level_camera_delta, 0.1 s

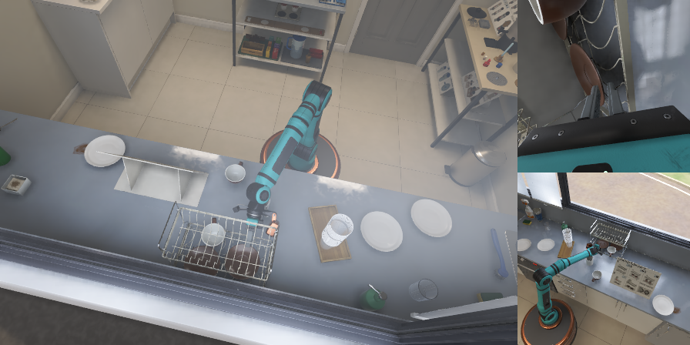R 33 1266 397, -16 57 -80, 12 82 56, 15. Base. Camera 1329, 5 86 51, 100 -6 0

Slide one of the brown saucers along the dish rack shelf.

R494500493500500501502 B500500500
